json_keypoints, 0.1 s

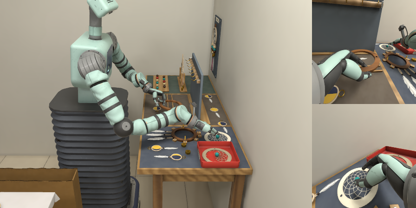R 632 -227 47, 70 41 -59, 50 -86 0, 21, tips 12 16 104, 13 63 105, 5 36 62. L 367 15 78, 19 -72 -67, -97 -25 -1, 5, tips 13 -26 104, 13 -51 105, 5 -37 54. Base. Camera 345 -1509 798, 0 91 -42, 100 0 0
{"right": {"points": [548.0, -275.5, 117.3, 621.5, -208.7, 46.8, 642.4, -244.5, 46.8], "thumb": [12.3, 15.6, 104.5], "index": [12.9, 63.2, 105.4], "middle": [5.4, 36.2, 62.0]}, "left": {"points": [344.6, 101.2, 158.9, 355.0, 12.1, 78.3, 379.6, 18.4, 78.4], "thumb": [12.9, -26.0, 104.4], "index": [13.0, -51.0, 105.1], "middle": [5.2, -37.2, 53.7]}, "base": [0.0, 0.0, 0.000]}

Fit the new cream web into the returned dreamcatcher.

{"right": {"points": [550.3, -273.7, 111.6, 624.2, -207.7, 41.1, 644.2, -242.2, 41.1], "thumb": [13.3, 17.6, 104.5], "index": [12.9, 61.2, 105.4], "middle": [5.4, 36.2, 61.7]}, "left": {"points": [344.5, 101.5, 159.0, 357.6, 13.0, 78.4, 377.0, 18.0, 78.5], "thumb": [12.5, -32.2, 102.8], "index": [14.1, -44.6, 103.2], "middle": [5.2, -37.2, 53.8]}, "base": [0.1, -0.1, 0.000]}
